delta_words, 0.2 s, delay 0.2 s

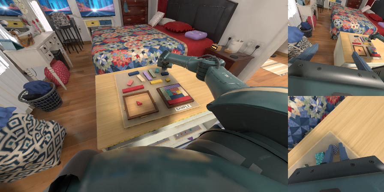R 177 422 747, 19 74 64, 96 0 -27, 19. L -352 50 -60, -17 45 88, 98 1 19, 110. Base. Head -30 46. Camera 1259, 0 72 70, 100 0 0

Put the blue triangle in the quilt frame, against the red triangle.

R left 5 up 25 near 9 ccw 2 close 4 B500500500 E500500
